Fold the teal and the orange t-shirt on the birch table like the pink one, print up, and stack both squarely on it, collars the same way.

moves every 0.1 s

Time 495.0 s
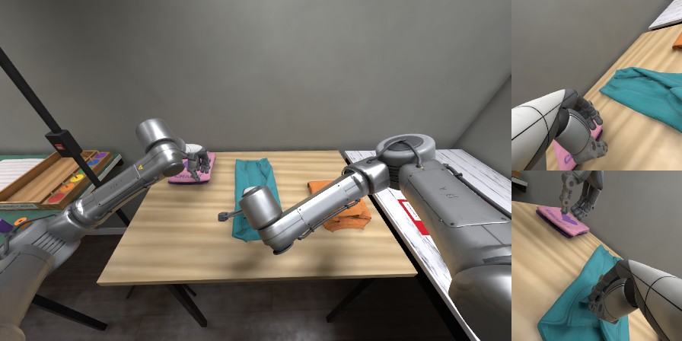C540 R496627348499600509491491599000t518546633i525560635m507559634r489555631e584560334 L451607376500600500471500404029t515472634i525427635m507427635r489426632e383594299

Rt501512495
Rt501513495
Rt501513495
R501500499t501512495 L501500499
R502500499t501512495 L502499499
Rt501512495 L502499499
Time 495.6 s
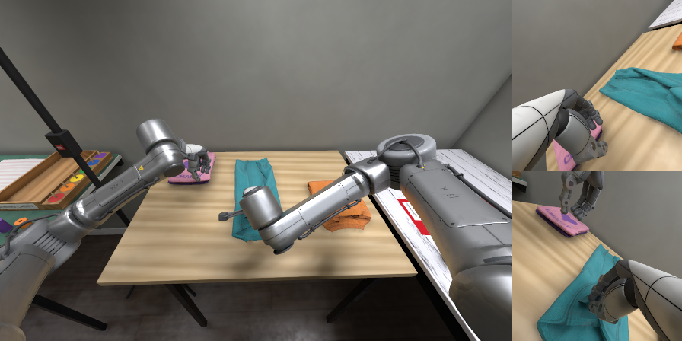C540 R496627348499600509491491599000t518546633i525560635m507559634r489555631e585560334 L451607376500600500471500404029t515472634i525427635m507427635r489426632e384594299

Rt501513495
Rt501513495
Rt501512495
Rt501512495
Rt501512495
Rt501513495
Rt501513495
Rt501512495
Rt501512495
Rt501512495
Rt501513495
Rt501513495
Rt501512495
Rt501512495
Rt501513495
Rt501513495
Rt501512495
Rt501512495
Rt501512495
Rt501513495
Rt501513495
Rt501512495
R500500499t501512495
R498501499t501512495
R495503499t501513495
R493505499t501513495
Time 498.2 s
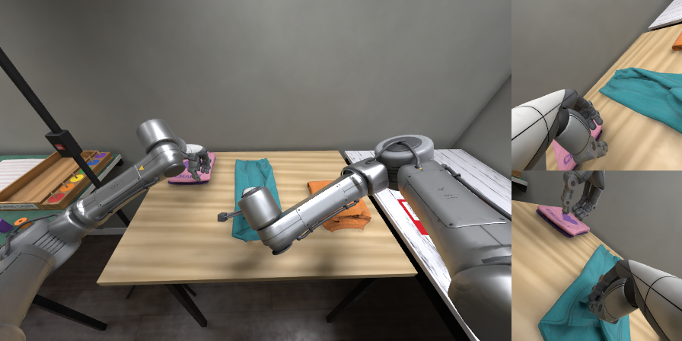C540 R495627348499600509491491599000t518546633i525560635m507559634r489555631e583561335 L451607376500600500471500404029t515472634i525427635m507427635r489426632e384594299

R493506499t501512495
R494505499t501512495
R496503498t501512496i498491497
Rt500506498i499495498m500499500r500502500
R500499497t499496501i499501500m500503501r500507500
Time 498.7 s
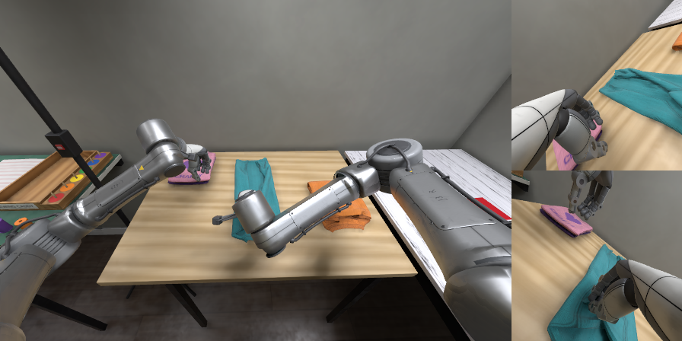C540 R492630348499600509491491599000t518545633i525560635m507559634r489555631e580564335 L451607376500600500471500404029t515472634i525427635m507427635r489426632e384594299

R501499496t498491501i500505500m500505501r500508500
R501499496i500503501m500504501
R501498497t499492500i500506500m500505500r500506500
R500498497t500497500i500502500m500502500r500503500
R500499497t499496500i500505500m500505500r500505500
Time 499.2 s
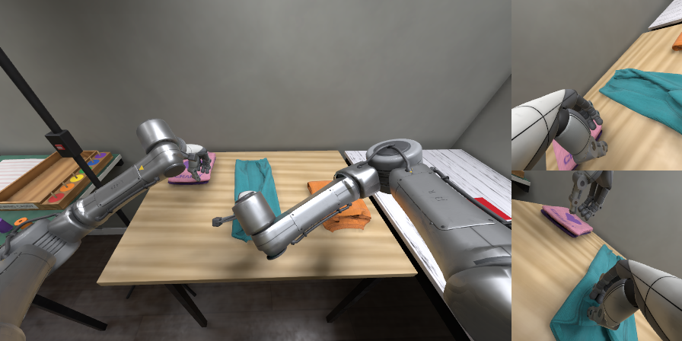C540 R492630347499600509491491599015t516535634i525566635m507566635r488566631e580564335 L451607376500600500471500404029t515472634i525427635m507427635r489426632e384594299

R501496496t499495500i500505500m500505500r500505500
R503487496500498500500e503488501
R504480496499497500500t500498500
R505480497499497500500t500499500i500501500m500501500r500501500
R505482499499497500500r500501500 L502499501
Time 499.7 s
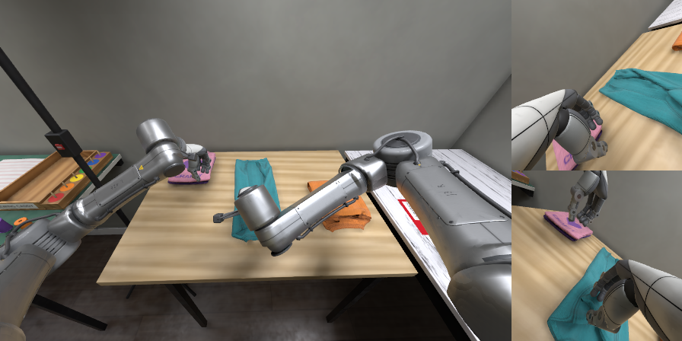C540 R493624345499600508488492599024t515531634i525570635m507571635r488571631e582558335 L451607376500600500471500404029t515472634i525427635m507427635r489426632e384594299

R506485501499497500500 L504499506
R508488504499496500500i500501500r500501500 L507499510500501500500
R510489510499497500500 L508499512
R511488515499497500500m500501500 L508500512
R513488520499496500500e519483495 L509500513
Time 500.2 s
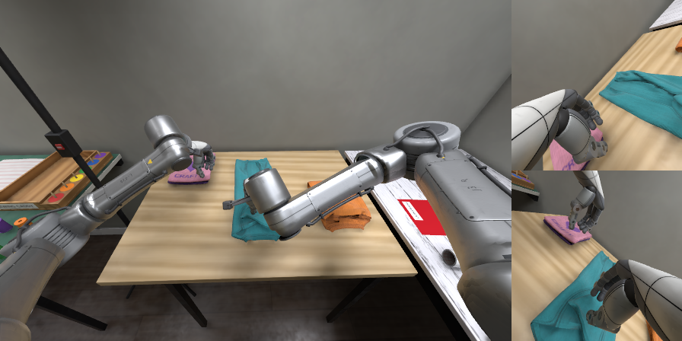C540 R497616350499600506481494598025t515530634i525572635m507571635r488572631e590552333 L454607382500600500471500404029t515472634i525427635m507427635r489426632e387594303

R515489525500496500500t500499500 L509500514
R516489531500496500500 L509501516501501500500
R516490536499496500500i500501500r500501500 L510501517
R516490541499496500500e515489493 L511502518
R514492542500495500500m500501500e510488495 L512503519500501500500t500499500
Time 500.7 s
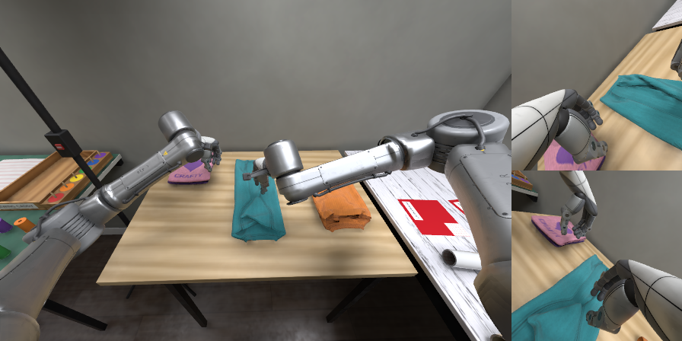C540 R505611368499600504473496596027t515529634i525572635m507572635r488573631e600544329 L459608391500600500470500405029t515472634i525427635m507427635r489426632e394592309

R511494541500495500500 L512503520t500495499i500502500m500501500
R508496539500496500500 L512504521t500499500i500500501m499500500
R505498537500497500500 L512504521501501500500m499500500
R502500535500497500500 L513504521m500500501
R501502534500498500500 L513504521i500501499m501500500
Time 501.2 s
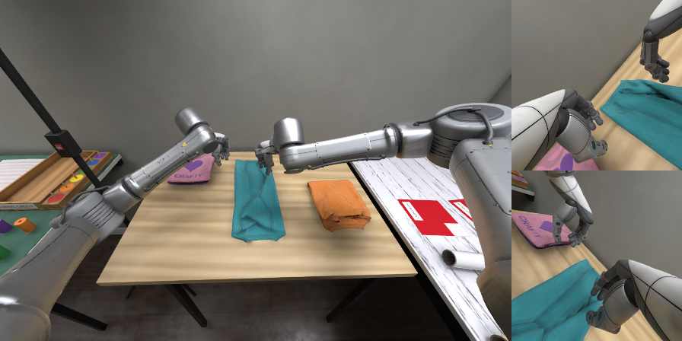C540 R509610390499600502466498594027t515529634i525573635m507573635r488573631e599542329 L466611403500600499468499405028t515471634i525427636m506427635r489426632e404590315

R500504532500498500500e484501507 L512505521
R500505532 L512506521
R500506531501499500500 L511506520501501500500
R500508529500499500500 L511507518
R500509527500498500500 L511507517
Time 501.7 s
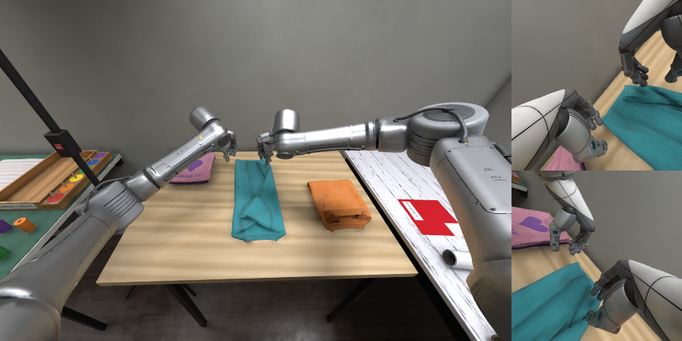C540 R509613408499600501463499593027t515529634i525573635m507573635r488573631e591543333 L472615415500600499467499406027t515471634i525428635m507427635r489426632e415587321

R500509525 L509508516
R499509523501499499500 L509507515
R499509522500499499500 L508507513
R499509521500499500500e476507507 L507507512
R499509519 L507507511501501500500
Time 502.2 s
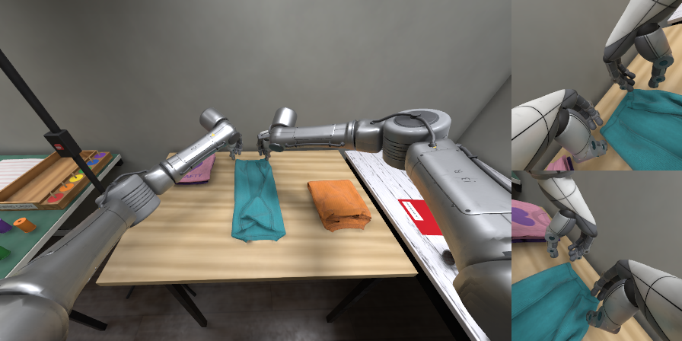C540 R509619421500600500460500592027t515529634i525573635m507573635r488573631e581547336 L477620424500600500467500406027t515471634i525428635m507427635r489426632e424584324

R499509518501499500500 L506506510
R499510517 L506506509
R499507514 L505504507
R500503507 L503502503
hold
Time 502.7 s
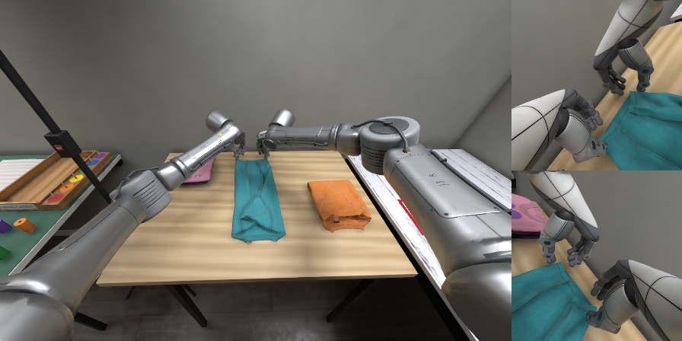C540 R508623430500600500459500591027t515529634i525573635m507573635r488573631e572552337 L480624429500600500466500406027t515471634i525428635m507427635r489426632e431582326

hold
hold
hold
hold
R499499497 L499498498
R499499497
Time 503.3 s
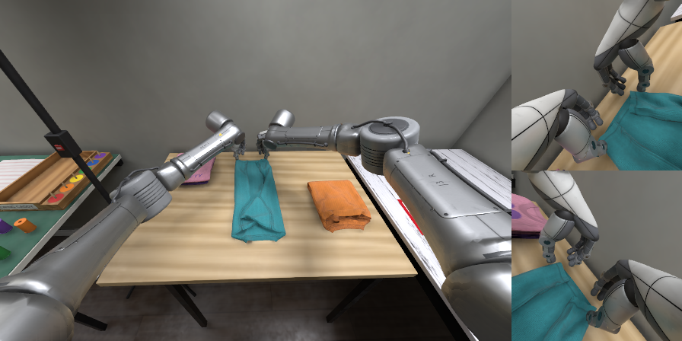C540 R508623430500600500460499591027t515529634i525573635m507573635r488573631e572552337 L480623429500600500466500406027t515471634i525428635m507427635r489426632e431583326

hold
hold
R500502499 L499502499
R500505499 L500505499
R499508499 L500508499
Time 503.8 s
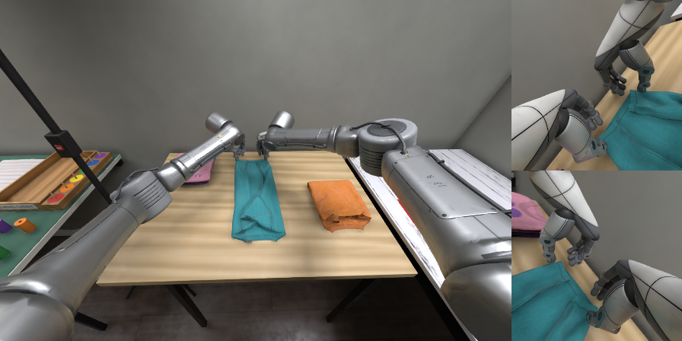C540 R508625430500600500460500591027t515529634i525573635m507573635r488573631e571553337 L479625429500600500466500406027t515471634i525428635m507427635r489426632e431583326

R499509499 L500509499i500499500r500501500
R499510499 L500511500i500500501
R499511500 L500512500
R499511500 L500511499
R499510499500499499500 L500510499
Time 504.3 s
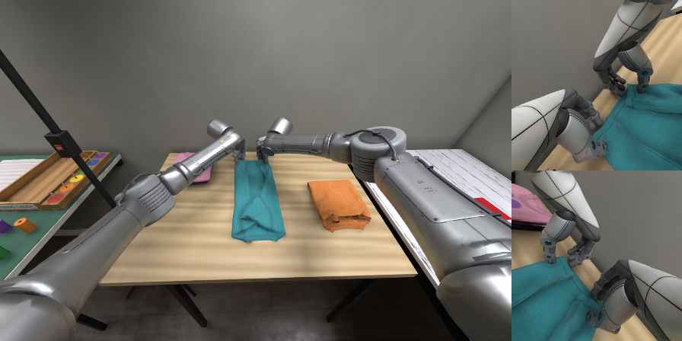C540 R508632431500600500459500591027t515529634i525573635m507573635r488573631e569558337 L479632430500600500466500406027t515471634i525428636m507427635r489427632e433585325

R500508499 L499508500i500500499
R500506499500500500500 L500506499
R500503499
R500502498t500500501
L500502499
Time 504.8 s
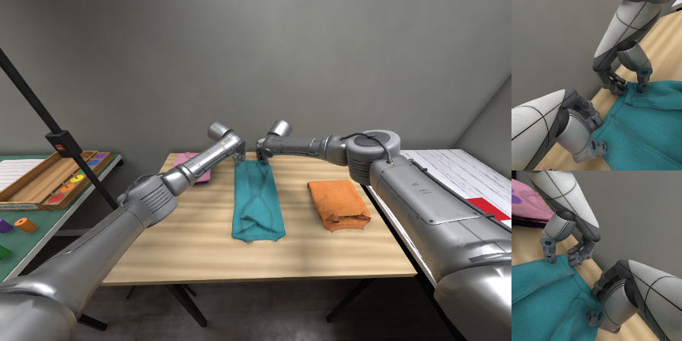C540 R507634432500600500459500591028t515529634i525573635m507573635r488573631e567560337 L479634430500600500466500406027t515471634i525428635m507427635r489427632e434586326

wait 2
Rt500499500
Rt500502500i500499500m500498500r500498500 Lm500502500r500502500
R501502497t500504499m500499500r500496500 L500501498m499500500r500503500
R501502496t501510498i500496499m500498499r500495500 L499501497t500493499i499503500m500502500r500504500
R501502496t501516496i499492498m500496499r500496500 L499501496t501487497i499507499m500503499r500503500
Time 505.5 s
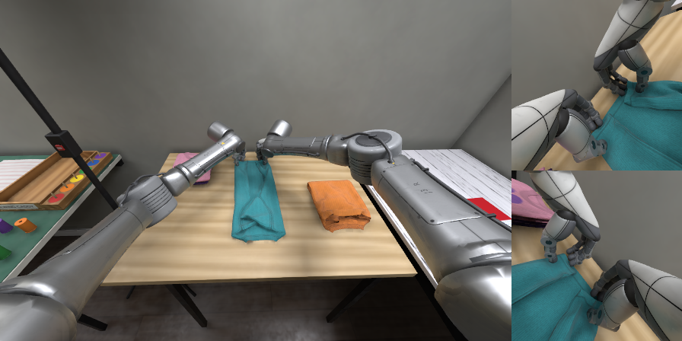C540 R508634431500600500459500591019t516535633i525570635m507571635r488569631e567559337 L479634430500600500466500406023t516468633i524429635m507429635r489431632e434586326

R501502496t501515496i499492498m500496499 L499501496t501484496i499509498m500505499r500503500
R501501496t500511497i499494499m500496499r500498500 L499501496t501487497i500507498m500505499r500503500
R501500496t500507498i500496499m500497499r500498500 L499500496t500492498i500505499r500503500
R502500495t499505498m500497499r500497500 L498499496t499495498i500504499m500503499r500503500
Rt499505498i500496499m500497499r500497500 L498499496t499495498i499505499m500503499r500503500
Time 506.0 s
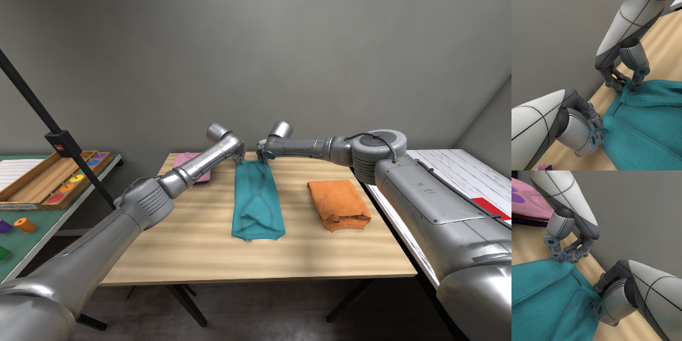C540 R508634430500600500459500591002t518547630i524564634m507567634r488566632e570559337 L479634428500600500466500406003t518455630i524436634m507434634r489435632e432587325

R502500496t499504499 L499499496t499495499
R501500496t499504499 L499499496t499496499m500503500
R501500496t499504499i499495499m499498500r500499500 Lt499495499i500505499r500501500
R501500496t499505499m499497500 L500500497t499494498i500506498m500503499r500502500
Rt499505499r500499500 L500500497t500494498m500503499
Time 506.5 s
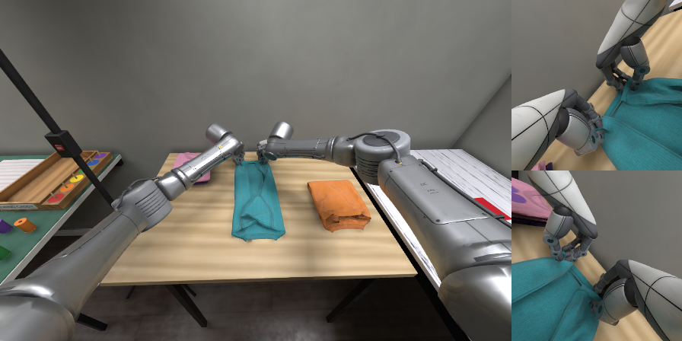C540 R509634429500600500459500591001t518547631i524564634m506565634r488563632e571559337 L478634427500600500466500406001t518454631i524437634m507436634r489438632e431588324

R501500497t499506498i500494498m500497499r500498500 Lt500494498i499507498m500504499r500502500
Rt500506498i500493498m500496499 Lt500494498
Rt500506498r500498500 Lt500493498
Rt500506497i499493498 Lt500493498
Rt500507497i499492498 Lt500493498i499507498r500501500
Rt500507498 Lt500492497i499508498m499504499
Rt500507498r500499500 Lt500492497r500501500
Rt500508497m500496499 Lt500492497r500501500
R500500498t500508497r500498500 L499499498t500491497i499508497m500504498r500501500
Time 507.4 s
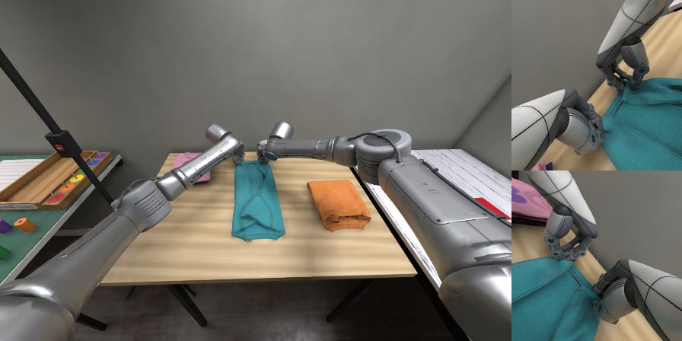C540 R509634428500600500459500591000t518548632i525563635m506564634r488560632e572559337 L478634427500600500466500406000t518454632i524437635m506437635r489441632e430589324

R500496498t500508497i498492497e496497501 L500496498t500491497
R500492497t500508497e498495501 L500492497t500491497i499509497
R501487496t500508497e500492501 L501486496t500491497m500504499r500501500
R500483496t500508497 L501483496t500491497
R500482495t500508497 L501483496t500491496m500504499
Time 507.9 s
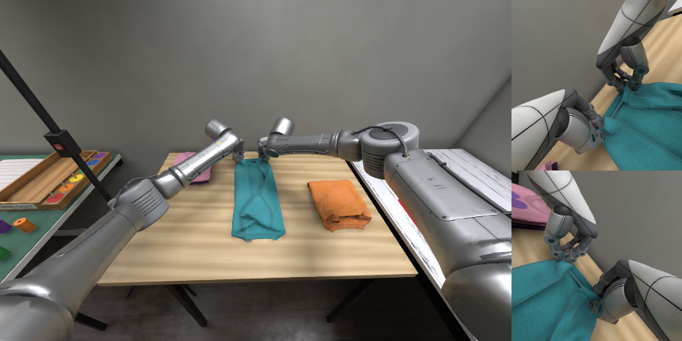C540 R509629427500600500459500591000t518548632i524563635m506562634r488559632e574554337 L479629426500600500466500406000t518454632i525438635m506438635r489442632e429587324

R500483495t500508497m500497499 L502484496t500490496m500505498r500501500e499491504
R500485496t500508497 L502486496t500490496
R500489497t500508497 L501488497t500490496
R500494498t500509497 L500493498t500490496
Rt500509497 Lt500490496
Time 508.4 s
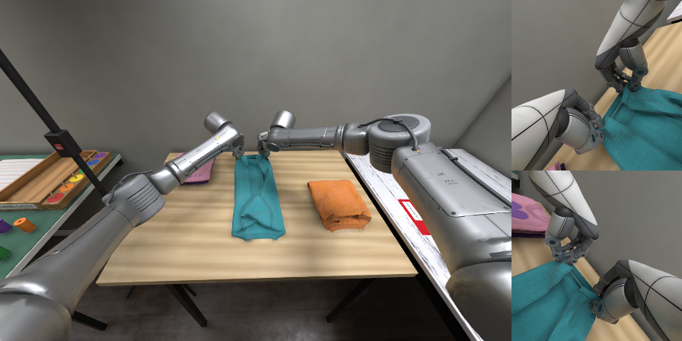C540 R509623426500600500459500591000t518548632i524563635m506562635r488559632e576550337 L479623425500600500466500406000t518454632i525438635m506439635r489443632e427585325

R500499498t500509497 Lt500490496
Rt500509496i499491497m500496498 Lt500490496
R500498498t500509496r500499500 L500497498t500490496
R501491495t500509496 L500491495t500490496
R501484492501500501500t500509496m500496499 L500484492501500500500t500490496
R501479489502500501500t500509496 L500479489502500499500t500490496
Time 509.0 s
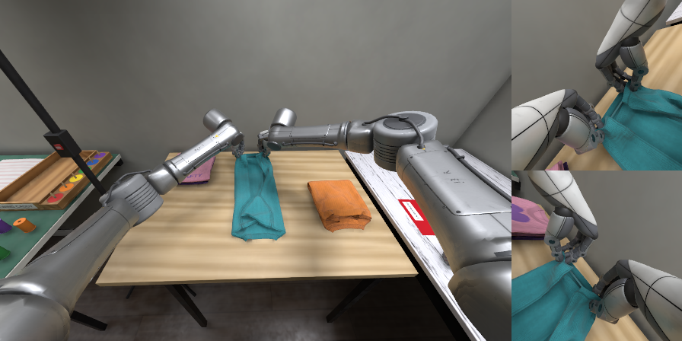C540 R509619425500600501459499591000t518547632i524563635m506562634r488558632e579548336 L479619423500600501466501406000t518454632i525438635m506439635r489443632e425584324

R501477487502500501500t500509497 L500477487502500499500t500490496
R501476484502500501500t500509496 L500476485502500499500t500490496
R501476481502500501500t500510496 L501476482502500499500t500490496
R502477478502500501500t500510496i499491497e517487494 L500477478502500499500t500490496
R501478476503500501500t500510496e516487494 L501478475503500499500t500490496
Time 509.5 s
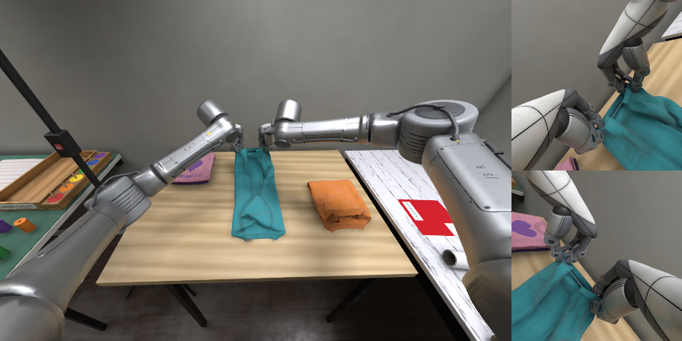C540 R510607416498600506459494591000t518547632i524563635m506561635r488558632e589541333 L480607415502600506466506406000t518454632i525438635m506439635r489443632e417585322

R501480474503500501500t500510496 L501480474503500499500t500490496
R502483472502500502500t500510496 L501483473503500499500t500490496
R502487473502500502500t500510496 L500486474502500499500t500490496
R501490475502499501500t500510496 L501490475502501499500t500490496
R501492478502500501500t500510496 L501492478502501499500t500490496
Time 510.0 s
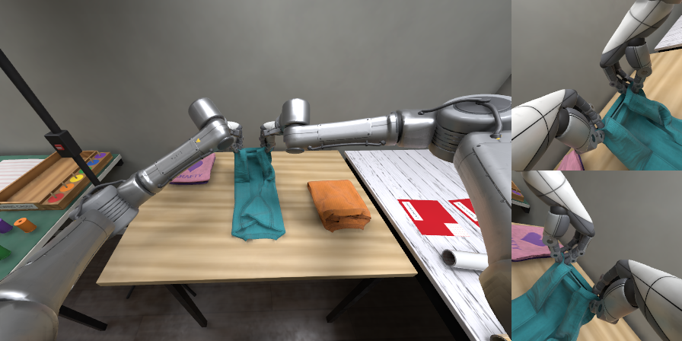C540 R510598403495599512459487590000t518547632i525562635m506561635r488558632e600538329 L480598402504599512466513407000t518454632i525438635m507439635r489443632e410589318

R501494481501500501500t500510496 L500494481501500499500t500490496
R501497488t500510496 L501496488t500490496
Rt500510496 Lt500490496
Rt500510496 Lt500490496
R499499499t500510496 Lt500490496
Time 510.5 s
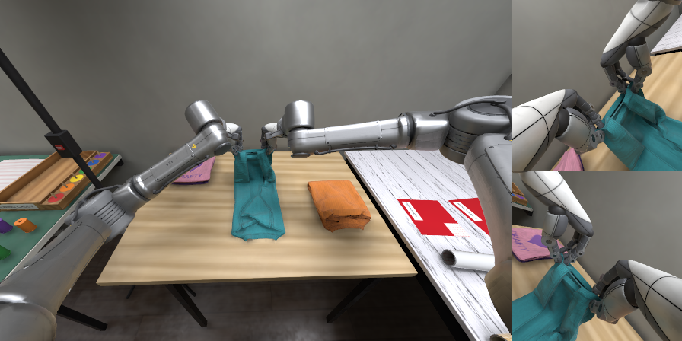C540 R511597398494599513460486590000t518547632i525562635m506561635r488558632e603538327 L481597397505599513466514407000t518454632i525438635m507439635r489443632e408591317

Rt500510496 Lt500490496
Rt500510496 Lt500490496
Rt500510496 Lt500490496
Rt500510496 Lt500490496
Rt500510496 Lt500490496
R499498499t500510496 Lt500490496
Rt500510496 Lt500490496
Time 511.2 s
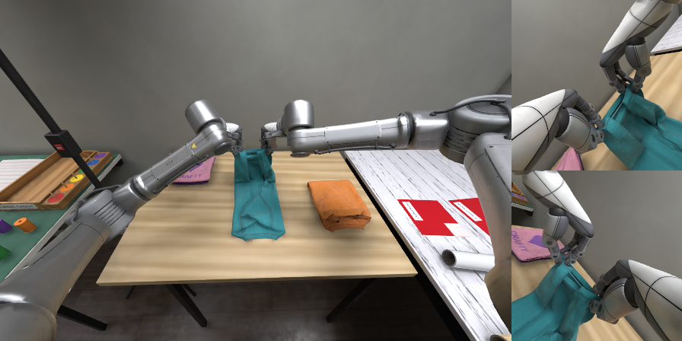C540 R511597398494599512459486590000t518547632i525562635m506561635r488558632e603537327 L481597397505599513466514407000t518454632i525438635m507439635r489443632e408590317

Rt500510496 Lt500490496
Rt500510496 Lt500490496
Rt500510496 Lt500490496
Rt500510496 Lt500490496 B496500500
Rt500510496 Lt500490496 B484499500
R500498497t500510496 Lt500490496 B469497500
Rt500510496 L500495494t500490496 B456496501
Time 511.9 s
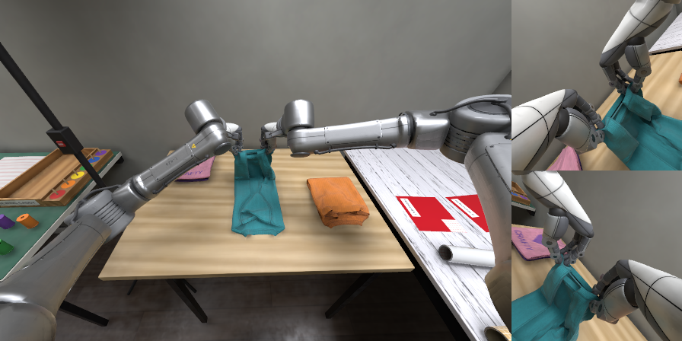C540 R511597397494599512459487590000t518547632i525562635m506561635r488558632e604537325 L481598396505599512466513407000t518454632i525438635m507439635r489443632e408590315

Rt500510496 Lt500490496 B449496501
R501498497501500500500t500510496 Lt500490496 B449496501
R500502502t500510496 Lt500490496 B455497500
Rt500510496 Lt500490496 B467498500
Rt500510496 Lt500490496 B483499500
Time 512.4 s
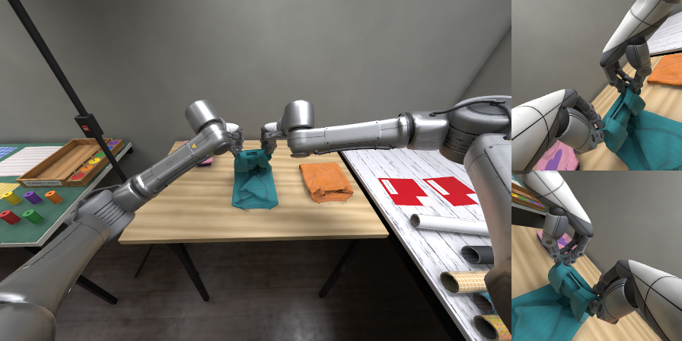C540 R511596399494599513459485590000t518547632i525562635m506561635r488558632e603538329 L481596398505599514466514407000t518454632i525438635m507439635r489443632e408591319

Rt500510496 Lt500490496
Rt500510496 Lt500490496
Rt500510496 Lt500490496
Rt500510496 Lt500490496
Rt500510496 Lt500490496
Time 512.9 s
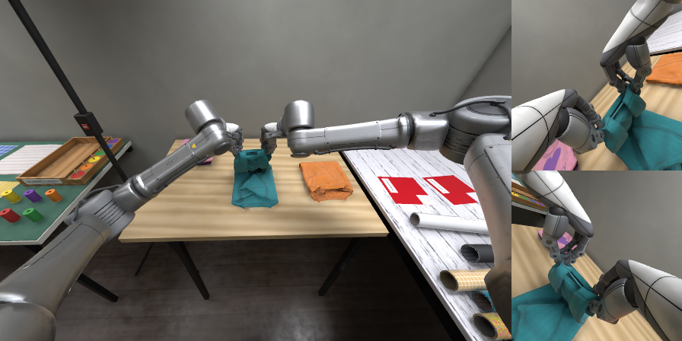C540 R511597398494599513459486590000t518547632i525562635m506561635r488558632e603537327 L481597397505599513466514407000t518454632i525438635m507439635r489443632e408590316

Rt500510496 Lt500490496
Rt500510496 Lt500490496
Rt500510496 Lt500490496
Rt500510496 Lt500490496
Rt500510496 Lt500490496
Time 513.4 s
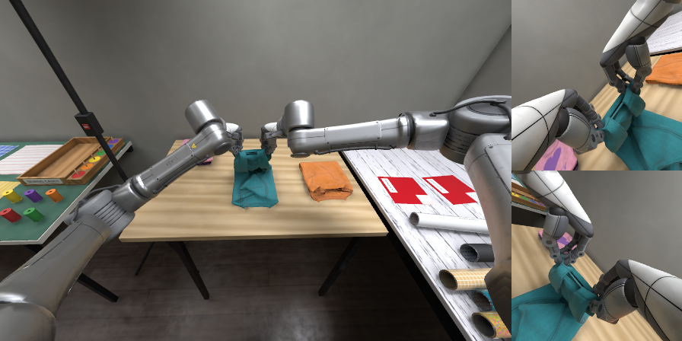C540 R511597398494599513459486590000t518547632i525562635m506561635r488558632e603537327 L481597397505599513466514407000t518454632i525438635m507439635r489443632e408590317

Rt500510496 Lt500490496
Rt500510496 Lt500490496
Rt500510496 Lt500490496
R500501495501500500500t500510496 L500501495501500500500t500490496
R501503489503500501500t500510496 L500503489503500499500t500490496
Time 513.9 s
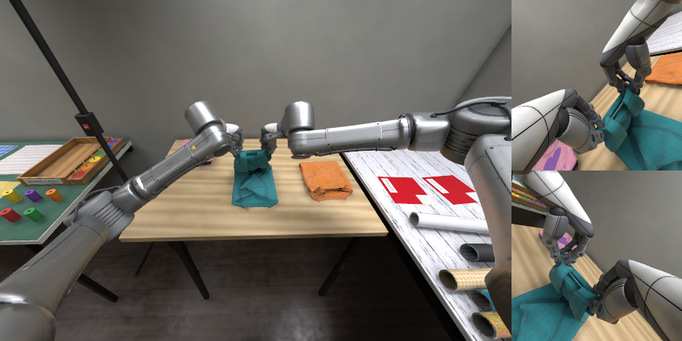C540 R511597397494599514459485590000t518547632i525562635m506561635r488558632e604538327 L481598395505599514466515407000t518454632i525438635m507439635r489443632e408591316

R502505484504500502500t500510496 L500505484504500498500t500490496
R502507483504500502500t500510496 L501507482504500498500t500490496
R502510482505500502500t500510496 L501509482505500498500t500490496
R502511481505500502500t500510496 L501511481506500498500t500490496
R502513479506500503500t500510496 L501513479506500498500t500490496
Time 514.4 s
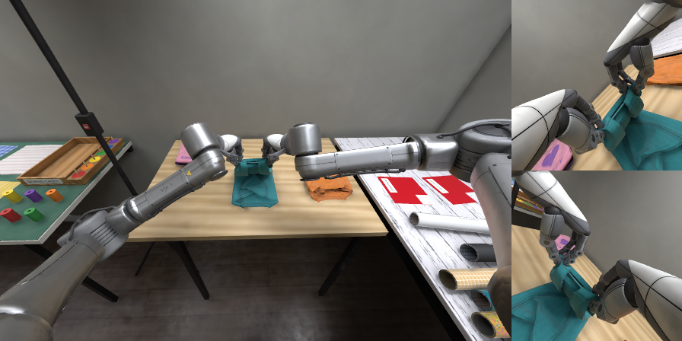C540 R512602389491597522460476589000t518547632i525562635m506561635r488558632e610546324 L482602388508597523467524409000t518454632i525438635m507439635r489443632e404600309

R502514478507500503500t500510496 L501515478506500498500t500490496
R502517478507500503500t500510496e510525492 L501517479507500498500t500490496
R502519479506500503500t500510496 L500518479507500497500t500490496
R501520481506500503500t500510496 L500519480506501497500t500490496
R501520482506500503500t500510496 L500520482506501498500t500490496
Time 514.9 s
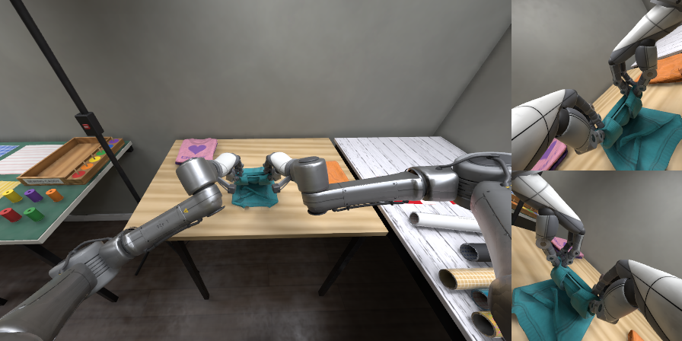C540 R513612378484592535463461584000t518547632i525562635m506561635r488558632e616561319 L482612376513592536468538413000t518454632i525438635m507439635r489443632e401614296

R501521483506500502500t500510496 L501521484506500498500t500490496
R501520486505500502500t500510496 L501520486505500498500t500490496
R500519488504500502500t500510496 L500518488504500498500t500490496
R500517490504500502500t500510496e502520492 L500517489504500498500t500490496e498513479
R500516491504500502500t500510496 L500516491504500499500t500490496
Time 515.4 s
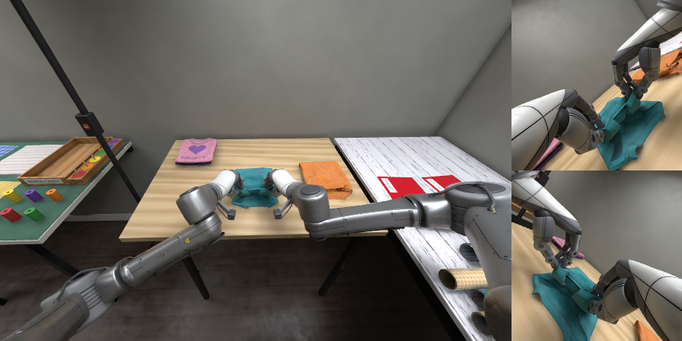C540 R513622371481588544465452580000t518547632i525562635m506561635r488558632e618576314 L483623370516588544470547417000t518454632i525438635m506439635r489443632e400624283

R500514492503499501500t500510496 L500514493504500499500t500490496
R500510494502499501500t500510496 L500510495t500490496
Rt500510496 Lt500490496
Rt500510496 L500500499t500490496
Rt500510496 Lt500490496
Rt500510496 Lt500490496
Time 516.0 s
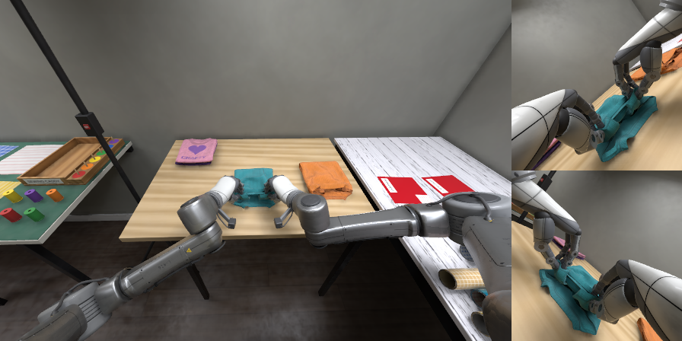C540 R513626370479587546464450579000t518547632i525562635m506561635r488558632e619581311 L483626369517587547470550418000t518454632i525438635m506439635r489443632e400627277

Rt500510496 Lt500490496
Rt500510496 Lt500490496
R501500500t500510496 L499499499t500490496
Rt500510496 Lt500490496
R500499500t500510496 Lt500490496
Rt500510496 Lt500490496
Rt500510496 Lt500490496
Rt500510496 Lt500490496
Rt500510496 Lt500490496
Rt500510496 Lt500490496
Rt500509496 Lt500491497
R500500498t500505499i499493498m500498499r500501500 L500499498t500493498i499507498m500503499
R500500497t499495501i500499499m500501500r500505500 L500500498t500494498
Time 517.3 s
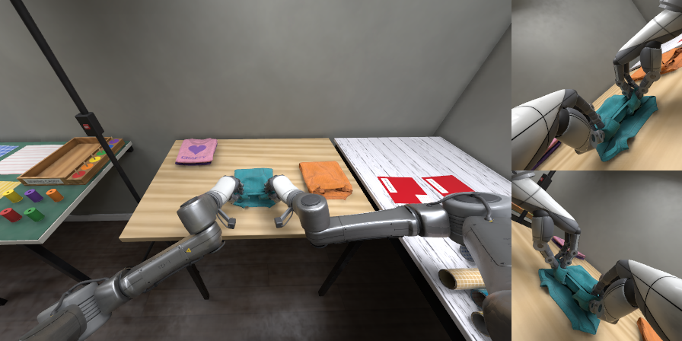C540 R514626370479587546464450579000t518547632i525562635m506561635r488558632e619581311 L483626369517587547470550418000t518454632i525438635m507439635r489443632e400627277

Rt498490502i500502500m500503500r500507500 L500500497t499498499i499504498m500501499r500498500
R500499498t498491502r500505500 Lt499504501i500500499m500499500r500495500
R500500497t498491501i500505501m500505500r500506500 L500500498t498511501i500495500m500494500r500492499
R500500497t499496501i500503501m500502501r500502500 L500500497t498508502i500497501m500496501r500494500
R500500497t499495500i500505500m500505500r500505500 Lt499508501i500495501m500495500r500493500
